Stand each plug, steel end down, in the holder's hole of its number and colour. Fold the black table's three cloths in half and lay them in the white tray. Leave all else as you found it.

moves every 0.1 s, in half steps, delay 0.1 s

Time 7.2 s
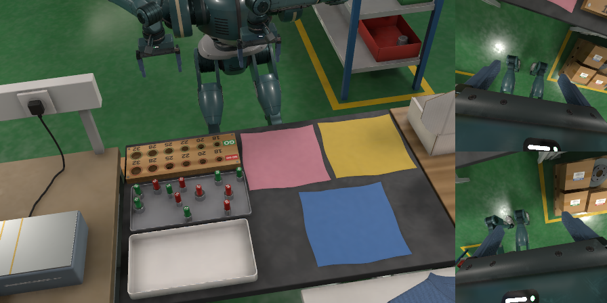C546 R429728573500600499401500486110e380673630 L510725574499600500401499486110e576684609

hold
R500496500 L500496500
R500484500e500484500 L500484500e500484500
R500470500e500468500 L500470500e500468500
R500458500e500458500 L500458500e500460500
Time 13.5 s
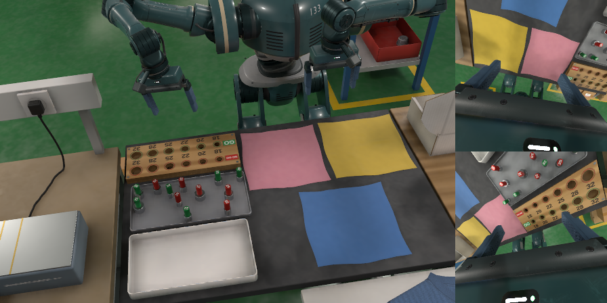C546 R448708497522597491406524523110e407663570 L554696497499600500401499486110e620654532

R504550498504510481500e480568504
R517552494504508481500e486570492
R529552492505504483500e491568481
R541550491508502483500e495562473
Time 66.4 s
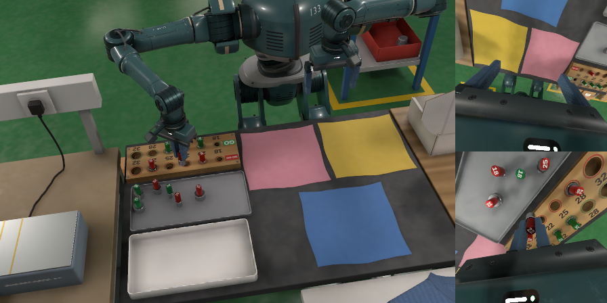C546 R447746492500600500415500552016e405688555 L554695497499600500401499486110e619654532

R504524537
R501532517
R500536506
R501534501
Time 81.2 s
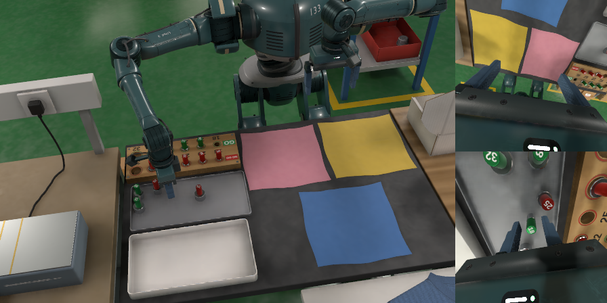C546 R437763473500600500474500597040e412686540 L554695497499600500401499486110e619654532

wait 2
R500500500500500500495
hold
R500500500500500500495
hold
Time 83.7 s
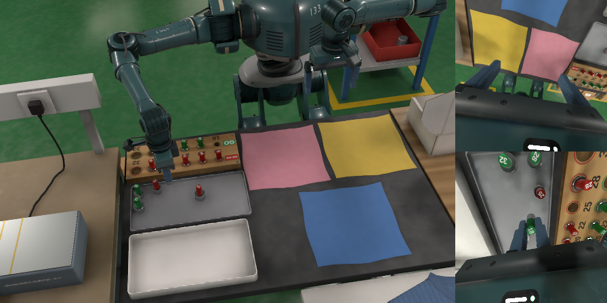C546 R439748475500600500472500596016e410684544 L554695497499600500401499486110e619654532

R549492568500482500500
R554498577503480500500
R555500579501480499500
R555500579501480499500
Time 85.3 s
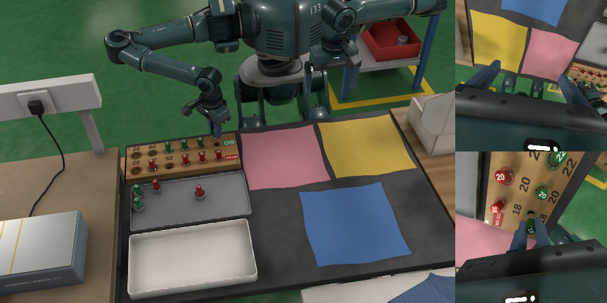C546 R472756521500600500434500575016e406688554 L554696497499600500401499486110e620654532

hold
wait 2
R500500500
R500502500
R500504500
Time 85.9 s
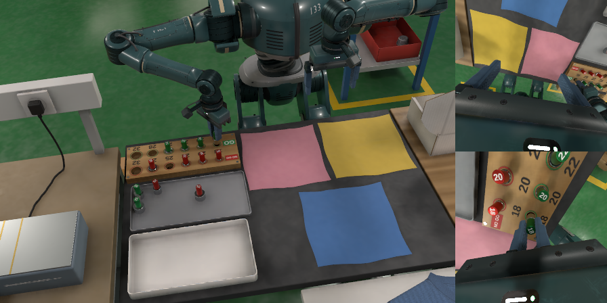C546 R472757521500600500434500575016e406688553 L554695497499600500401499486110e620653532

R501506499
R501508499
R500510500
R499512501
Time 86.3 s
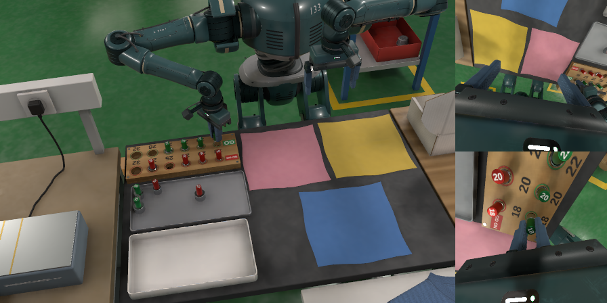C546 R472759521500600500434500575016e406689553 L554695497499600500401499486110e620653532

R500512500
R500512500
R500512500
R500508500
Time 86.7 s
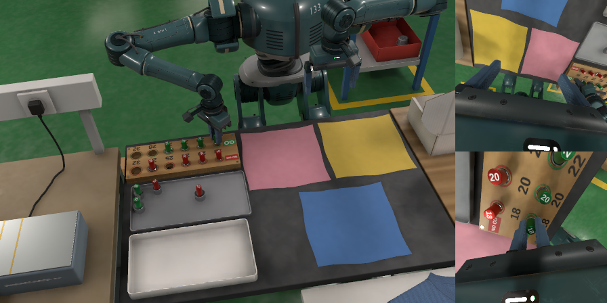C546 R472762521500600500434500576016e406689552 L554695497499600500401499486110e620653532

R500504500
hold
hold
R500502500500500500524
hold
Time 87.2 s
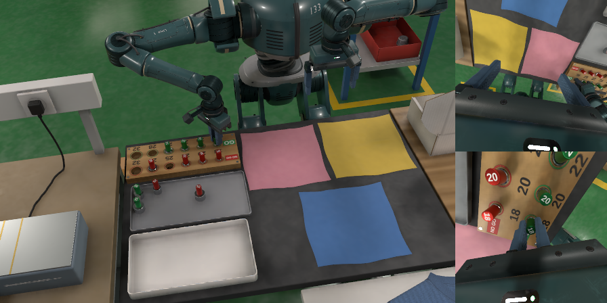C546 R472763521500600500434500576016e406689552 L554695497499600500401499486110e620653532

hold
hold
hold
hold
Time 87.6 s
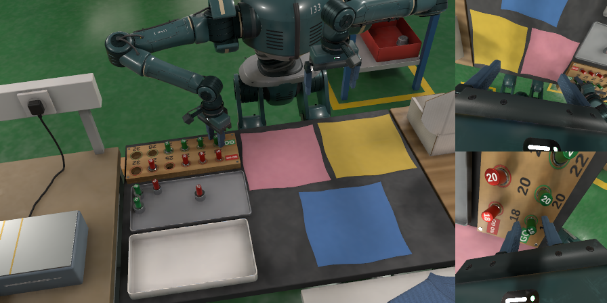C546 R472763521500600500434500576040e406689552 L554695497499600500401499486110e620653532

R500494500
R500484500
R500470500
R499454499
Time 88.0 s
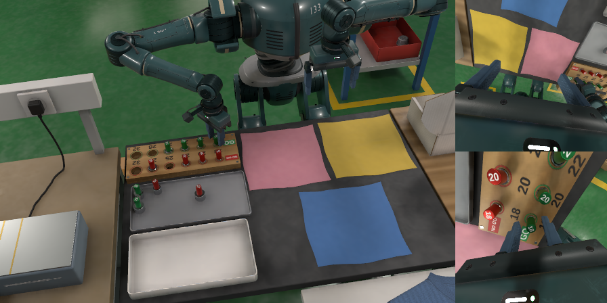C546 R472760521500600500434500575040e406689552 L554695497499600500401499486110e620653532

R490450490
R478458477
R460474460
R444488445
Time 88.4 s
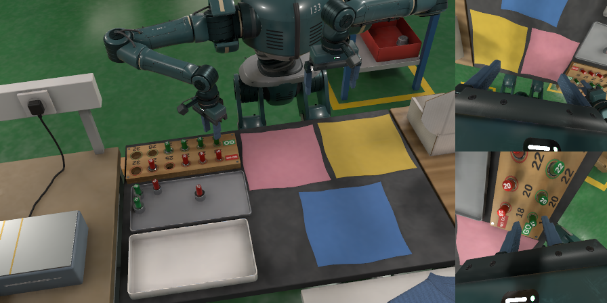C546 R469751517500600500434500575040e405688556 L554695497499600500401499486110e620653532

R435496437
R430500432
R430502432
R430502432
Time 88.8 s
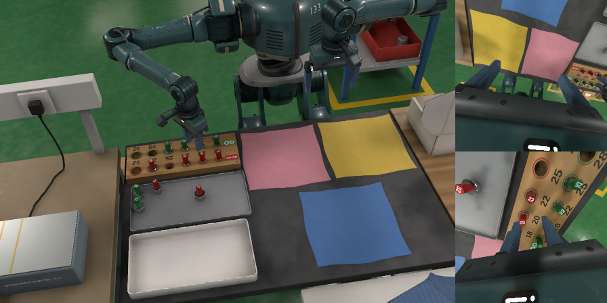C546 R454750504500600500434500576040e404689559 L554695497499600500401499486110e620653532

R430500432
R430500432
R431502433
R433504434
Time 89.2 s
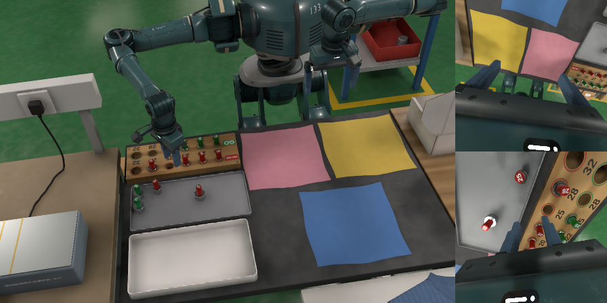C546 R438750489501600500434500576040e405689556 L554695497499600500401499486110e620653532

R443510444
R460518460
R478528477e508494483 Le499500501
R493534490
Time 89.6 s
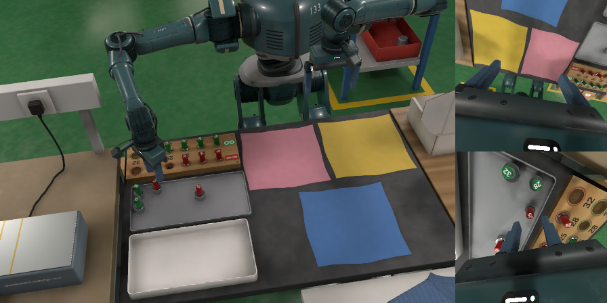C546 R427753479500600500434500576040e407688550 L554695497499600500401499486110e620653532

R499536499
R501540501
R500532500
R500522500
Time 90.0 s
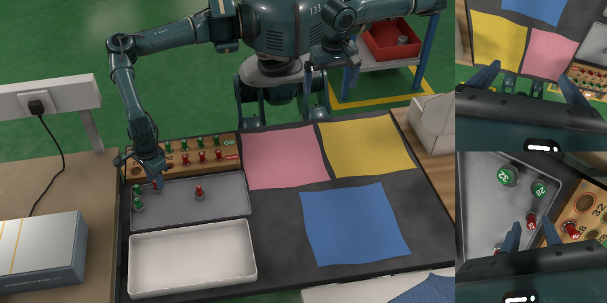C546 R427761478500600500434500575040e408688548 L554695497499600500401499486110e620653532

R500512500
hold
hold
R501500501500500500495
hold
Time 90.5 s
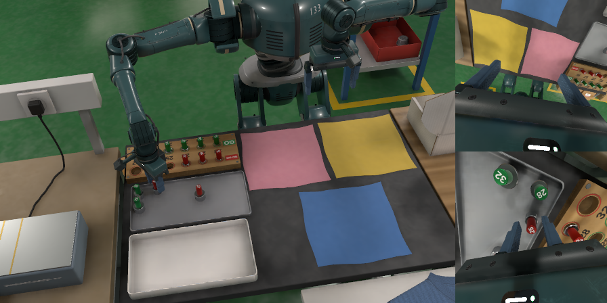C546 R427763478500600500434500576040e408688548 L554695497499600500401499486110e620653532

R500500500500500500495
R500500500500500500495
R500500500500500500495
R500500500500500500495
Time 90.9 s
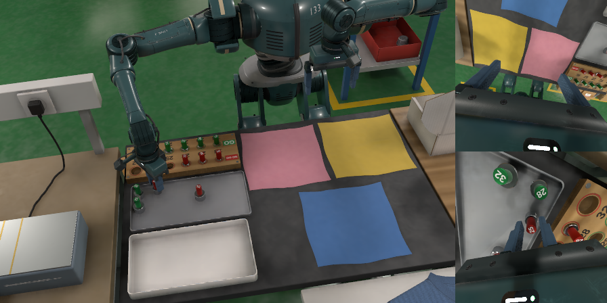C546 R427763478500600500435500576030e408688548 L554695497499600500401499486110e619653532

R500500500500500500495
R500500500500500500495
R500500500500500500495
R500500500500500500495
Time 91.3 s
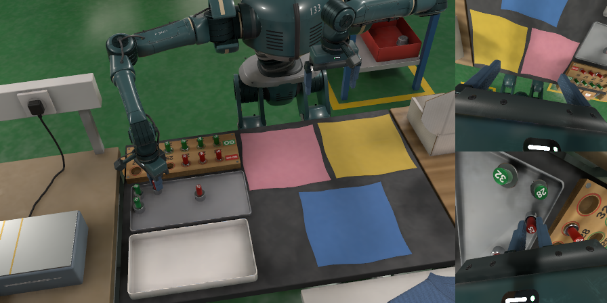C546 R427763478500600500434500576020e408688548 L554695497499600500401499486110e620653532

R500500500500500500495
hold
R500498500500500500495
R500492500
R500480500500500500504
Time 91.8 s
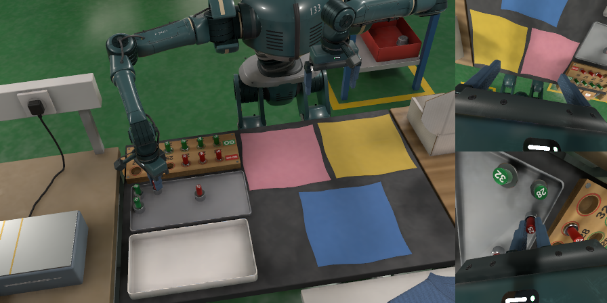C546 R427763478500600500434500576016e408688548 L554695497499600500401499486110e620653532

R500464500
R500450500
R500444503
R503446506
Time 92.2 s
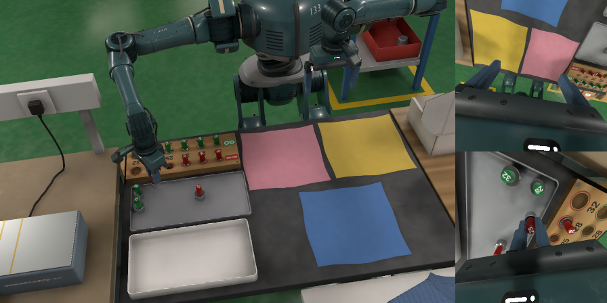C546 R427754478500600500435500576016e407688549 L554695497499600500401499486110e620653532

R509458522
R514470541
R522484561
R527496574
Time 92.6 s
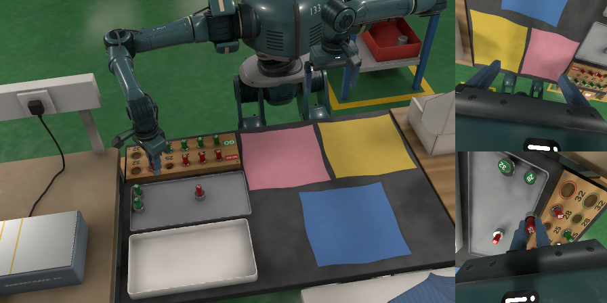C546 R429746485500600500434500576016e405688554 L554695497499600500401499486110e620653532

R524504571
R520512557
R513524536
R506532517
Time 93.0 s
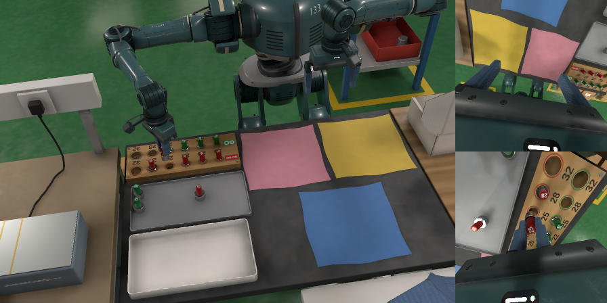C546 R434748499500600500434500576016e403691566 L554695497499600500401499486110e620653532

R503534506
R501534501
R500526500
R500516500
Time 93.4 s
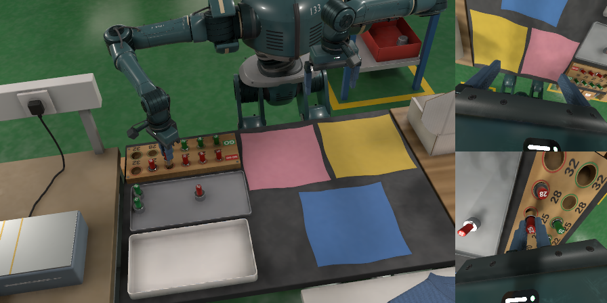C546 R435755500500600500434500576016e402692567 L554695497499600500401499486110e620653532

R500508500
hold
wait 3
R500500500
R500502500
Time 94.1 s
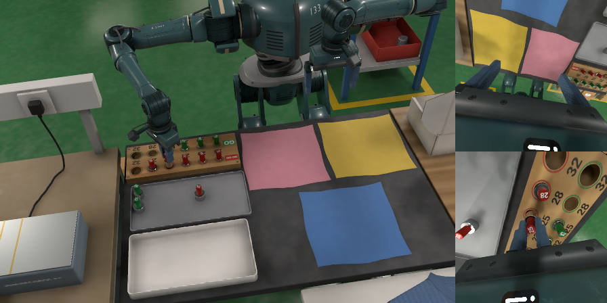C546 R435757500500600500434500576016e402692567 L554695497499600500401499486110e620653532

R500506500
R500508500
R499510501
R500512500
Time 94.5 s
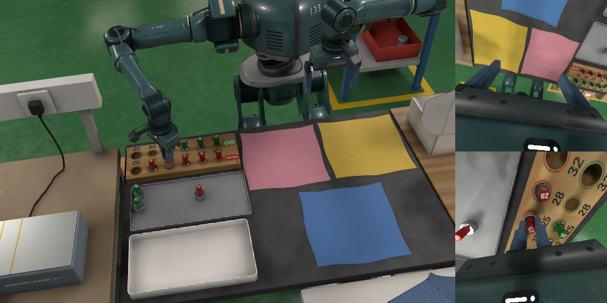C546 R435758500500600500434500576016e402692567 L554695497499600500401499486110e620653532

R500512500
R500510500
R500510500
R500508500
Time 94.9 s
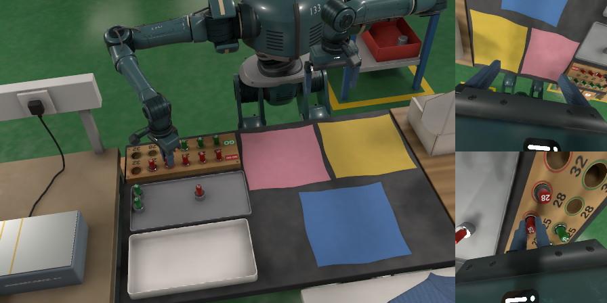C546 R434761500500600500435500576016e402692566 L554695497499600500401499486110e620653532

hold
R501502501
hold
hold
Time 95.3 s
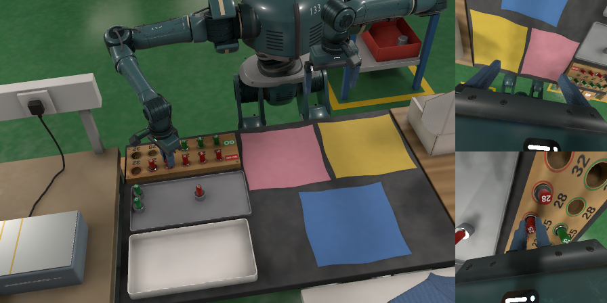C546 R435762500500600500435500576016e403692566 L554695497499600500401499486110e620653532

hold
R500500500500500500524
hold
hold
hold
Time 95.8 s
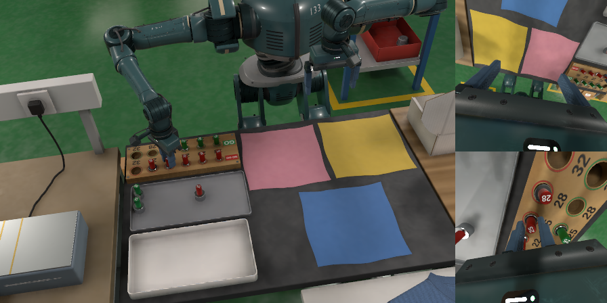C546 R435762500500600500435500576030e403692566 L554695497499600500401499486110e620653532

hold
hold
R500494500
R500486500
R500472500
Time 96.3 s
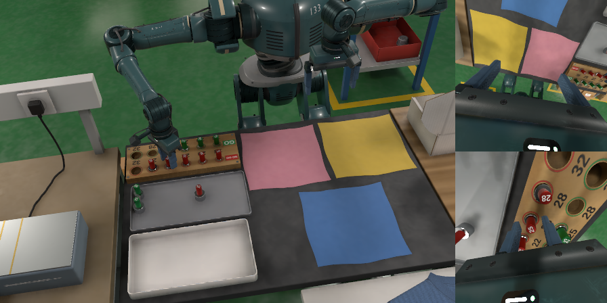C546 R435762500500600500435500576040e403692566 L554695497499600500401499486110e620653532

R499456499
R494452492500498500500
R487458482500494500500
R472470466500490500500
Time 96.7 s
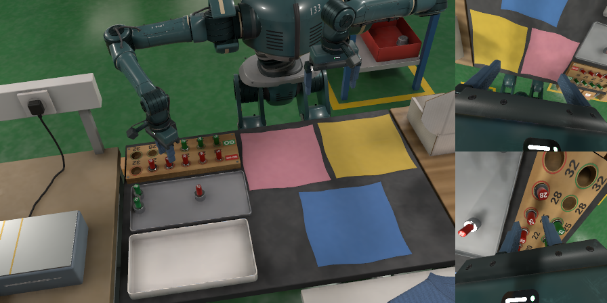C546 R434753499500600500434500575040e402692567 L554695497499600500401499486110e620653532

R456486448500486500500
R448498435500484500500
R445504433500482500500
R447506434500482500500
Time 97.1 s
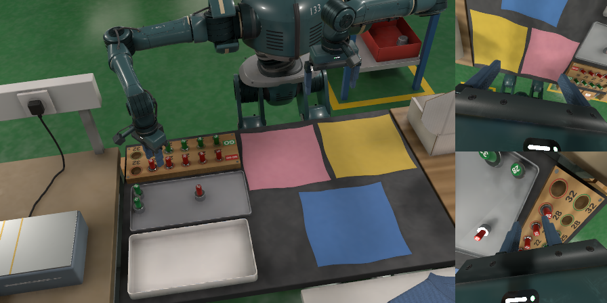C546 R425749489500600500427500568040e404690561 L554695497499600500401499486110e620653532

R448508438500482500500
R459514451499486501500
R473524470499492501500
R488532486499496501500
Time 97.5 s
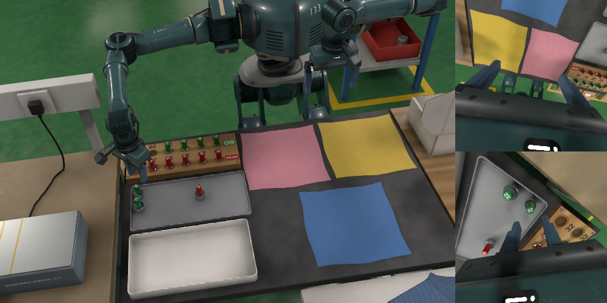C546 R415751476501600500419501559040e407689550 L554695497499600500401499486110e620653532

R497536494
R499536499
R499534501
R500528500500500500500
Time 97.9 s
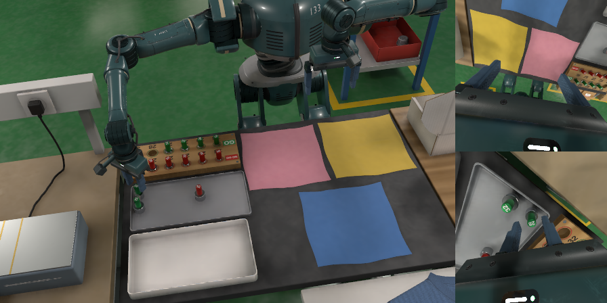C546 R413759474500600500418500557040e408690548 L554695497499600500401499486110e620653532

R500520500e504496493 Le500500500
R501512501
hold
hold
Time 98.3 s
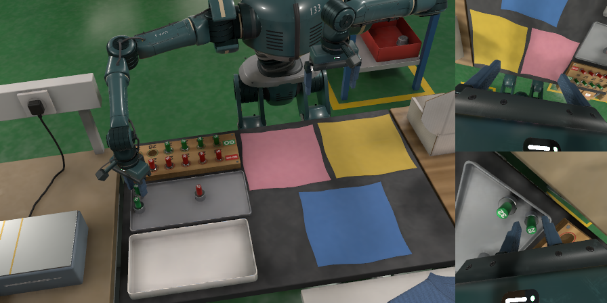C546 R413763474500600500418500557040e408690547 L554695497499600500401499486110e620653532

hold
R499500499500500500495
hold
R500500500500500500495
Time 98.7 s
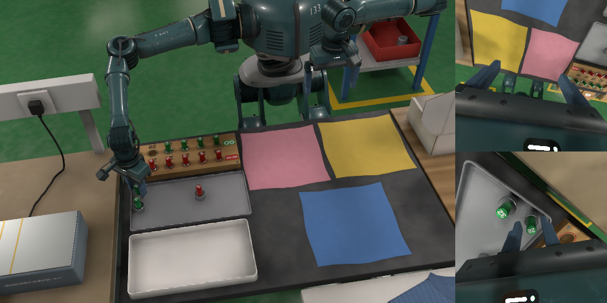C546 R413763474500600500418500557035e408690547 L554695497499600500401499486110e620653532

hold
R500498500500500500495
hold
R500500500500500500495
